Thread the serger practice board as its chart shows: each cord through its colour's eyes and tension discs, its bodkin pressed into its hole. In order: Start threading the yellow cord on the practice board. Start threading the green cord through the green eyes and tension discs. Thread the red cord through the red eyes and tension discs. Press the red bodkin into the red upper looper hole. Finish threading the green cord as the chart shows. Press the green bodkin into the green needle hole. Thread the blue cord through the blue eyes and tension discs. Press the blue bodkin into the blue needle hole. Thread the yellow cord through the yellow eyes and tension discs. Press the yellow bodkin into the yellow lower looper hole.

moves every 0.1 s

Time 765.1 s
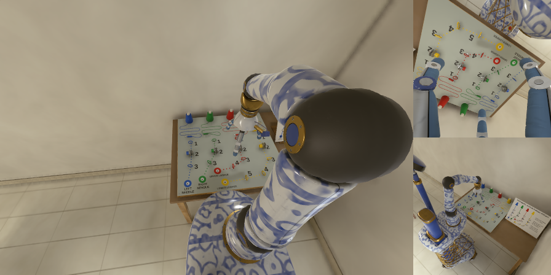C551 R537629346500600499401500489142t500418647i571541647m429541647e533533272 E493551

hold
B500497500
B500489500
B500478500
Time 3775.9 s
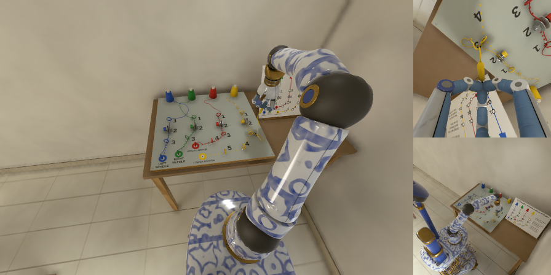C551 R569621388512598514462491592000t500493633i507504633m494504632e554544300 E494551

R491498498500502500500
R494499498500502501500
R497499498
hold
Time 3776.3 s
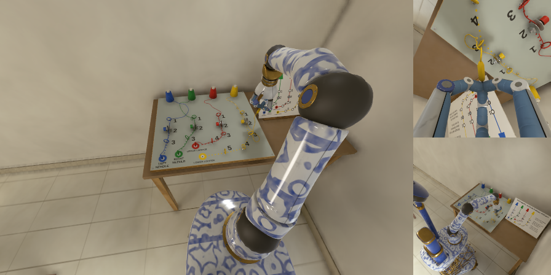C551 R566620387512598514464491593000t500493633i507504633m494504632e553543299 E494551

hold
hold
hold
hold
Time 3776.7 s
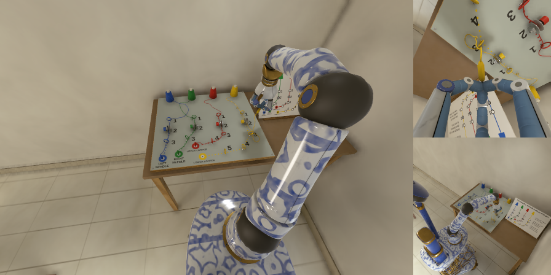C551 R566620387512598514464491593000t500493633i507504633m494504632e553543299 E494551

hold
hold
hold
R499497501
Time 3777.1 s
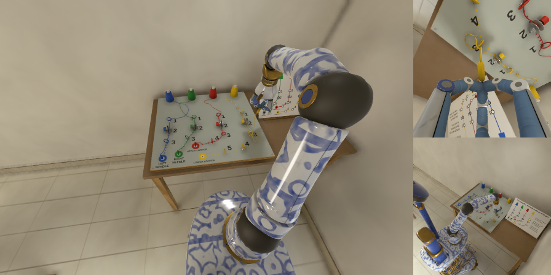C551 R566620387512598514464491593000t500493633i507504633m494504632e553543299 E494551

R499494502
R499492502
R499491502
R498489503
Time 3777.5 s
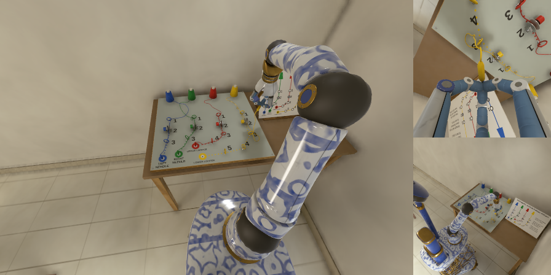C551 R566616388512598514464491593000t500493633i507504633m494504632e552543299 E494551

R497487504
R497486505e502502503
R498486504e502502503
R498486504e500502503
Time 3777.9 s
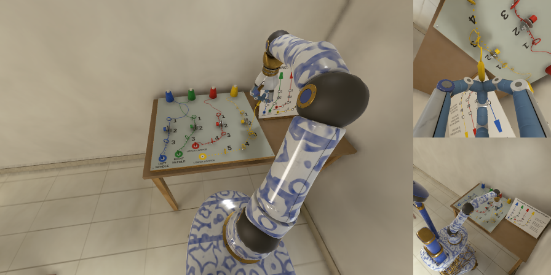C551 R565610390512598514464491593000t500493633i507504633m494504632e552543300 E494551

R497486505e499502504
R497487505e499502504
R497486504e499502504
R496486504e499502504
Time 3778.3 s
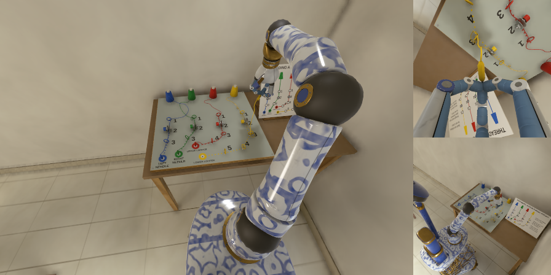C551 R563604392512598514464491593000t500493633i507505633m494504632e552544302 E494551

R496486504
R497487504
R497488504
R497489504
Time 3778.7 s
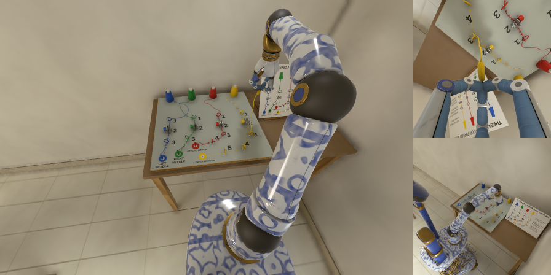C551 R562599394512598514464491593000t500493633i507505633m494504632e552545304 E494551

R497490503
R498491502
R499494502
R500497502
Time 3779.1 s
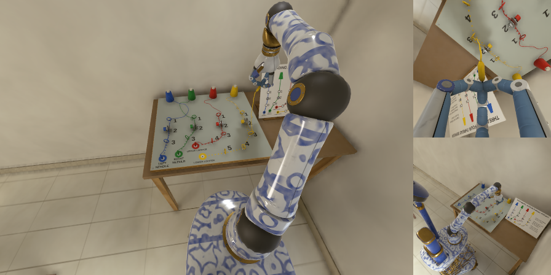C551 R561595395512598514464491593000t500493633i507505633m494504632e551546306 E494551

hold
hold
hold
hold
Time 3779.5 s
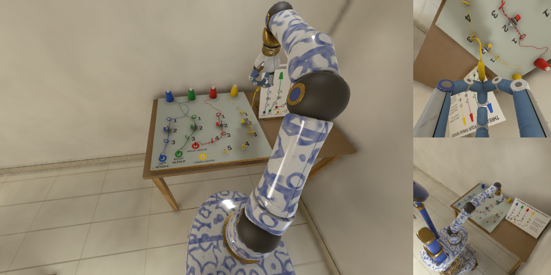C551 R561595395512598514464491593000t500493633i507505633m494504632e551546306 E494551

hold
hold
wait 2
R497499500
R493499499
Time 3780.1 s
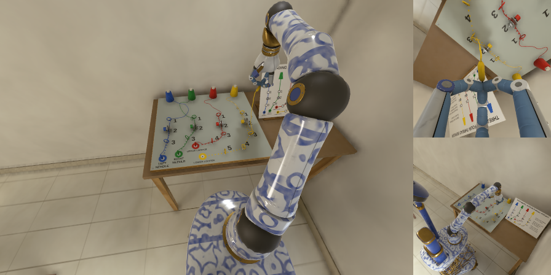C551 R561595395512598514464491593000t500493633i507505633m494504632e551546306 E494551

R491500499
R490500499
R489500500
R489500499
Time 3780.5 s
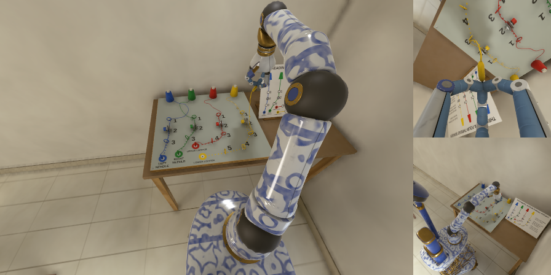C551 R556595395512598514464491593000t500493633i507505633m494504632e549546306 E494551

R489500499
R489499499
R489499499
R489500498
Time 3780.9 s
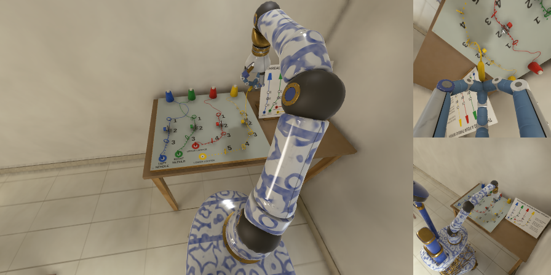C551 R552595395512598514465491593000t500493633i507505633m494504632e548545305 E494551

R488501498
R488501498
R489500498
R490500498
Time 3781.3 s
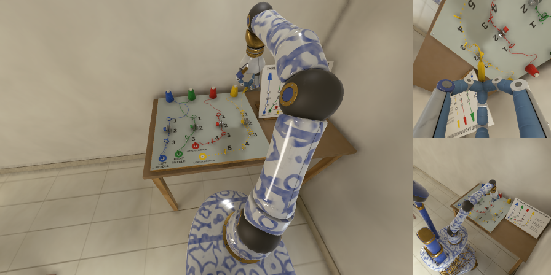C551 R547595394512598514465491593000t500493633i507505633m494504632e546544304 E494551

R489501497
R489501497
R491500498
R494500499
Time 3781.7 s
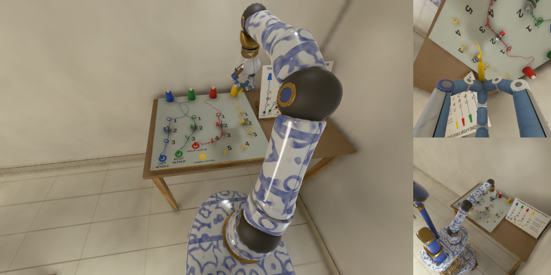C551 R542596393512598515464491593000t500493633i507505633m494504632e544543304 E494551

R497500499
hold
hold
R500500500
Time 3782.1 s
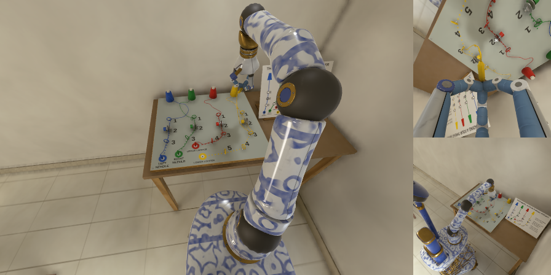C551 R541596392512598515464491593000t500493633i507505633m494504632e544543303 E494551

hold
hold
R498501497
R497501495500501500500
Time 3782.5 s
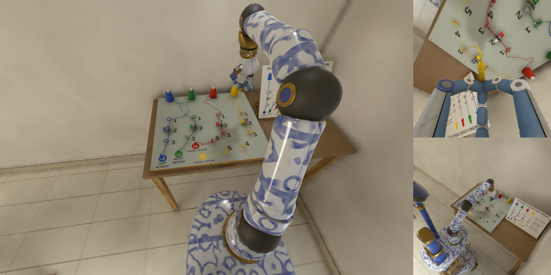C551 R541596392512598514464491593000t500493633i507505633m494504632e544543303 E494551

R496501492
R495502491500501500500
R494502489500502500500
R494503487499503500500
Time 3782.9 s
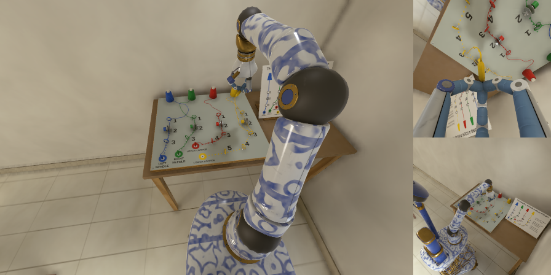C551 R539597388513598514467491594000t500493633i507505633m494504632e542541299 E494551

R494503486
R495502486500502500500
R497502485500503500500
R498501484500503500500
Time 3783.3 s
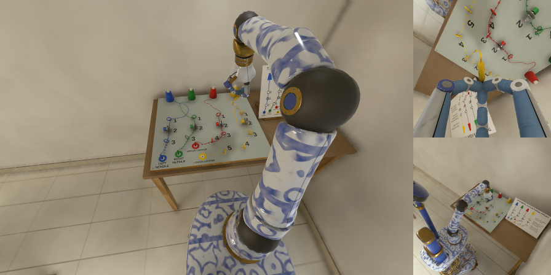C551 R537598382513598514470491595000t500493633i507505633m494504632e541538293 E494551

R500501485500503500500
R502501485499503500500
R504500485499503500500
R506499486
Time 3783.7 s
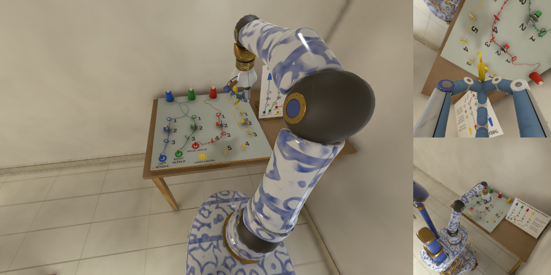C551 R537599375514598513475491596000t500493633i507505633m494504632e539536286 E494551

R508499486500502500500
R508500487500503501500
R509499487499503500500
R510499488499503500500
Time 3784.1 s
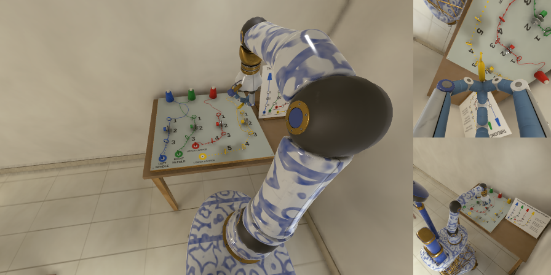C551 R541599369514598513478491597000t500493633i507505633m494504632e537534280 E494551

R511499489500503500500
R511499489500503500500
R511499490
R513500491499502500500
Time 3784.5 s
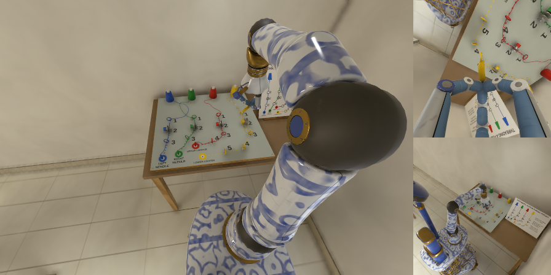C551 R546598364514598512482491598000t500493633i507505633m494504632e535533276 E494551

R513500491499503500500
R513499492500503500500
R514499492500503499500
R514500493
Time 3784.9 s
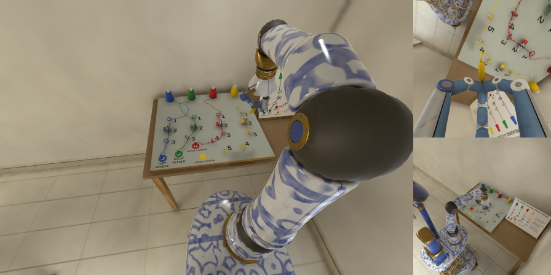C551 R552598360515598511486491599000t500493633i507505633m494504632e535533273 E494551

R514500494500502500500
R514500494500503500500
R512500494
R511500495500502500500
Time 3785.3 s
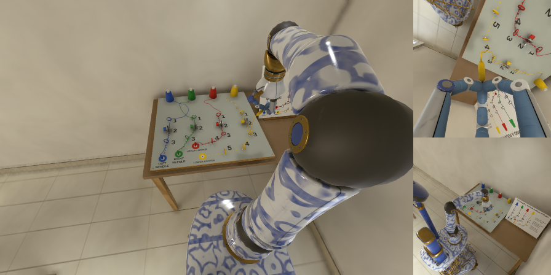C551 R557598358516598511489491599000t500493633i507505633m494504632e534533271 E494551

R509500497500502500500
R507500498
hold
hold
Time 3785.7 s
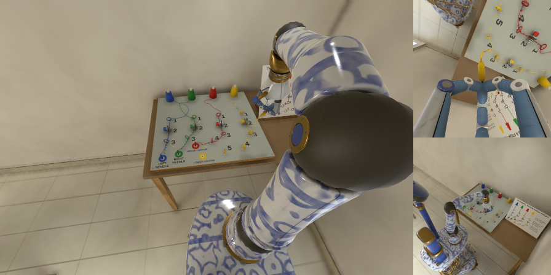C551 R560598357516598510491491599000t500493633i507505633m494504632e534532271 E494551

hold
hold
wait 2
R503500500500501500500
R507501500
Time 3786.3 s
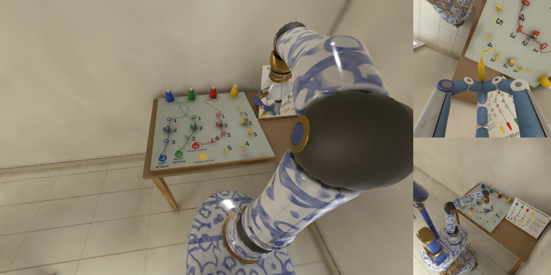C551 R561599357516598510492491599000t500493633i507505633m494504632e534533271 E494551

R510501500500501500500
R511501500
R512502500500501500500
R514503501500502500500
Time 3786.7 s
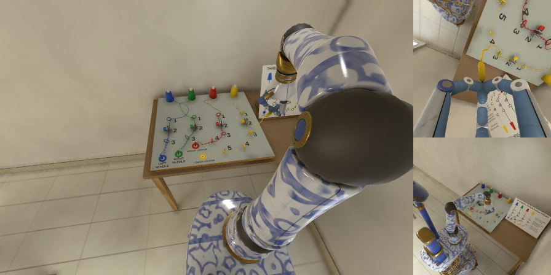C551 R566599357516598510493491599000t500493633i507505633m494504632e536533272 E494551

R516503501
R517503501500502499500
R517504502500502499500
R517504502500502500500
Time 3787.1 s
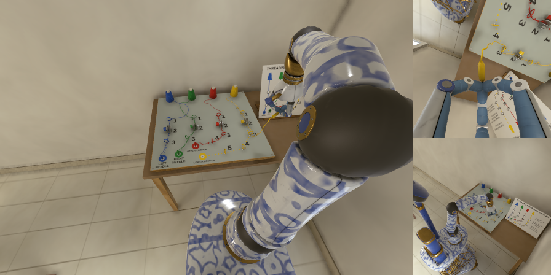C551 R573601357516598509496491600000t500493633i507505633m494504632e538533274 E494551

R517504503500502500500
R517505503
R517506504501502499500
R516506504501502499500
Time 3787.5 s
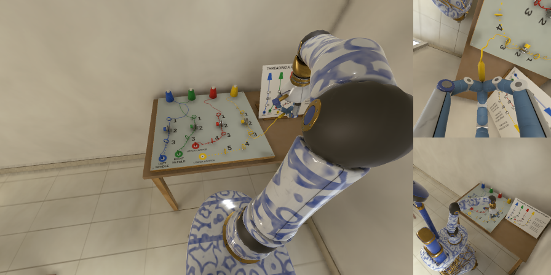C551 R581603359517598509499491600000t500493633i507505633m494504632e541534277 E494551

R515506505501502499500
R515507506501502499500
R514508505501502498500
R513509505
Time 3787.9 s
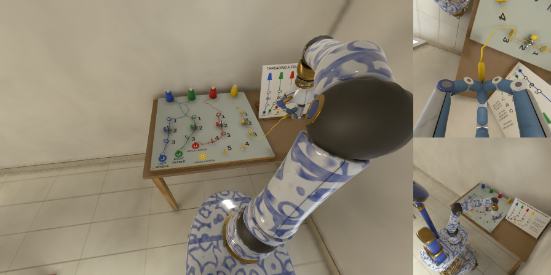C551 R587607361519598510501490599000t500493633i507505633m494504632e544535280 E494551

R513510505501501499500
R513511505501502499500
R512511504501502498500e510503505
R511512502
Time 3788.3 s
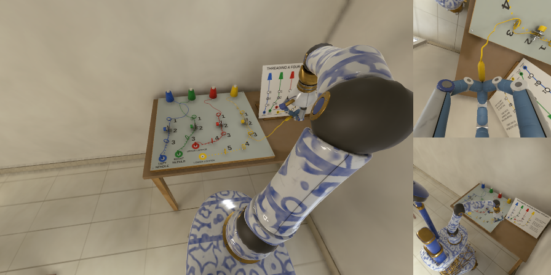C551 R593612363521597510503489599000t500493633i507505633m494504632e548536283 E494551

R511513501501501499500
R509515501501501499500
R508515500501501498500
R506515498
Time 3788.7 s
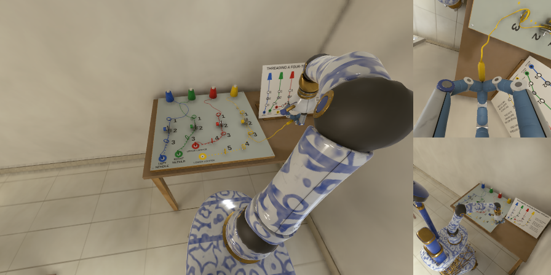C551 R597618363523597511505488599000t500493633i507505633m494504632e550537285 E494551

R504516497501500499500
R503517497501500498500
R500517497
R497516497501500498500
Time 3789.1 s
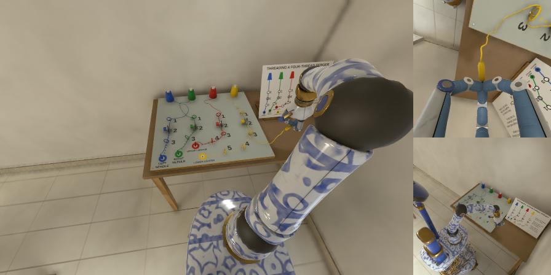C551 R598626362525596512504487599000t500493633i507505633m494504632e551537285 E494551

R494516497501500498500
R491515497501500498500
R490514498501500497500
R489512499502500497500
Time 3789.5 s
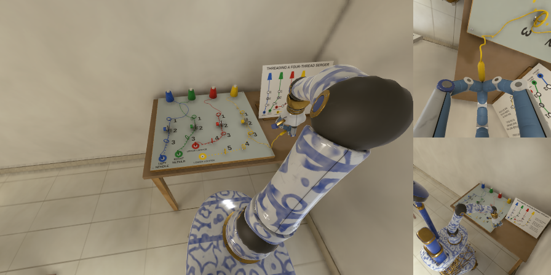C551 R594632361529595514504485599000t500493633i507505633m494504632e549537285 E494551

R487512500502500498500
R487512501501500498500
R487512502
R487512502
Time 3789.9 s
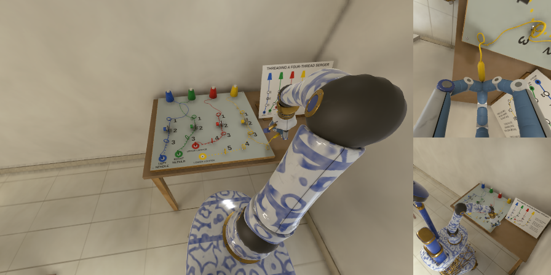C551 R588638361531594515503483599000t500493633i507505633m494504632e547537286 E494551

R487511503501500499500
R487511503
R487511504
R489510504
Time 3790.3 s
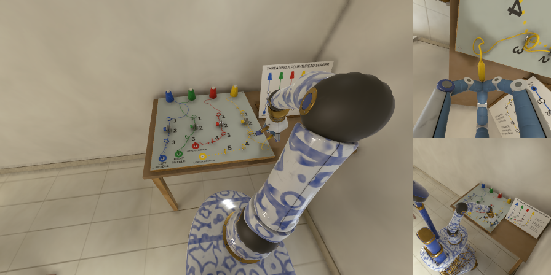C551 R583643363532593516503483598000t500493633i507505633m494504632e547537288 E494551

R491509504501500499500
R492507503
R493506502
R494505502
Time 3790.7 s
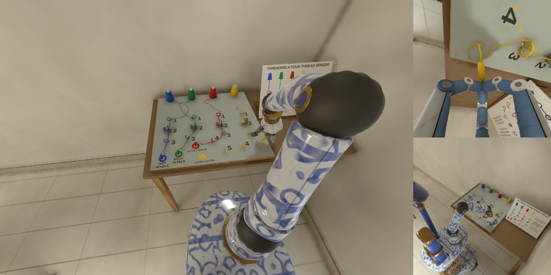C551 R580646364533593516503482598000t500493633i507505633m494504632e546538291 E494551

hold
hold
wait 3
R497501501
R494503502500501499500
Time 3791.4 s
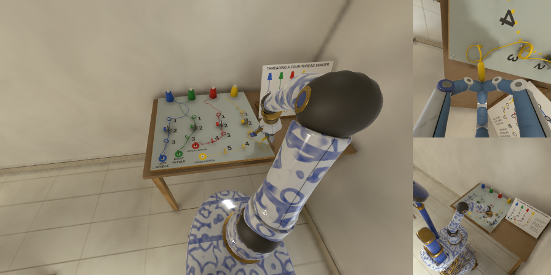C551 R579646365533593516503482598000t500493633i507505633m494504632e546538291 E494551

R492504502500502499500
R490504502500502500500
R488504502500502500500
R487505502500503500500
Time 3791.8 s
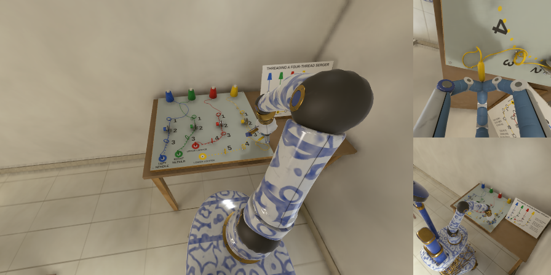C551 R575648366535593515506481598000t500493633i507505633m494504632e545539294 E494551

R487506501
R487506500500502500500
R487506499
R489506498
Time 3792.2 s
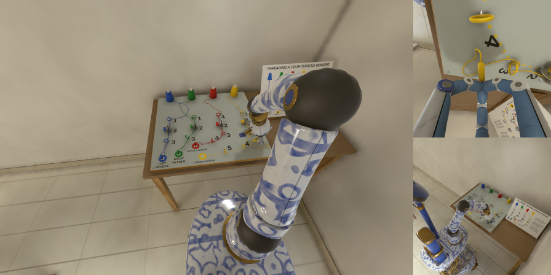C551 R569651366535592514509481598000t500493633i507505633m494504632e543539296 E494551

R491505498
R492504498
R493503498
R495502498
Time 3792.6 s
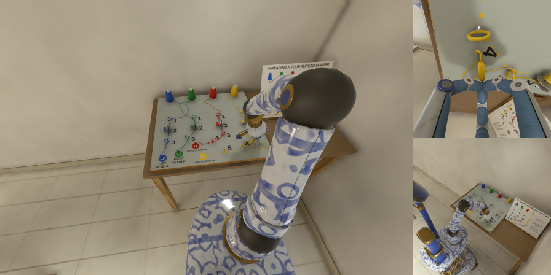C551 R565653365535592514509481598000t500493633i507505633m494504632e542540296 E494551

R497501499
R499500500
hold
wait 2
R499500499
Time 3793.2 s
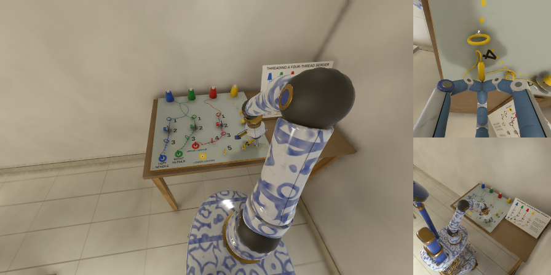C551 R564653365535592514509481598000t500493633i507505633m494504632e542540296 E494551

R498501499
R496501499
R496501498500499500500
R496501498
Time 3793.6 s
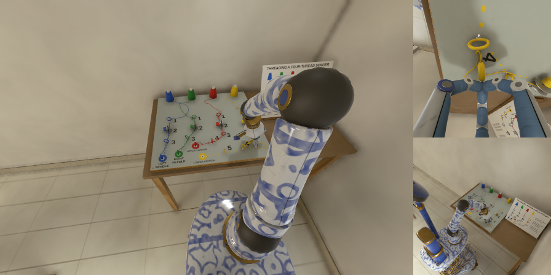C551 R563654364535592515508481598000t500493633i507505633m494504632e541539296 E494551

R496502498
R495502498499499501500
R495502498
R495502498500500501500
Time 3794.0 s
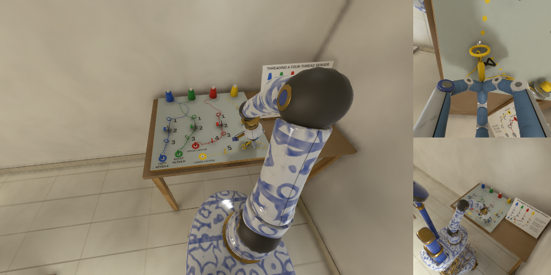C551 R561654363534593514507482598000t500493633i507505633m494504632e541539296 E494551

R495502498500500501500
R495501498500499501500
R495502497499499502500
R495502497499499502500
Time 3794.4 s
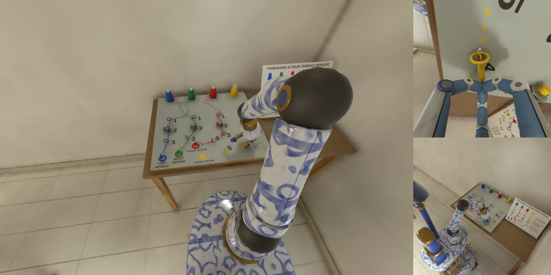C551 R559655362532593514507483598000t500493633i507505633m494504632e541539296 E494551

R496502498499499502500
R496502498
R496503498499499502500
R495503498499499503500
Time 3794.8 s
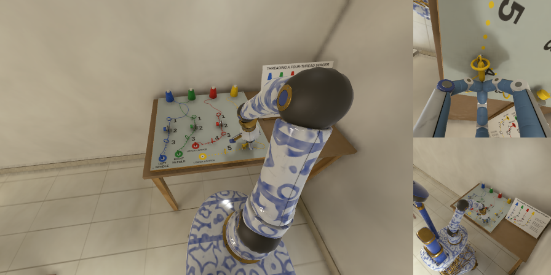C551 R557656361530594514506484599000t500493633i507505633m494504632e541539296 E494551

R495502498499498503500
R495502498498498503500
R496502498498498503500
R497502498499499503500
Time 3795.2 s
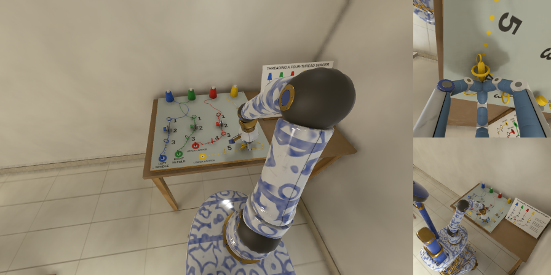C551 R555658360525596512504486599000t500493633i507505633m494504632e542539296 E494551

R496502498499499502500
R496502498499499502500
R497502498499499502500
R498502499499499502500
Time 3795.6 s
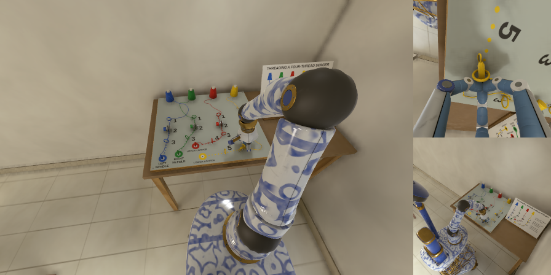C551 R553659359522597511503488599000t500493633i507505633m494504632e542540296 E494551

R498502499499499502500
R499502499
R499502499499499501500
R499502500
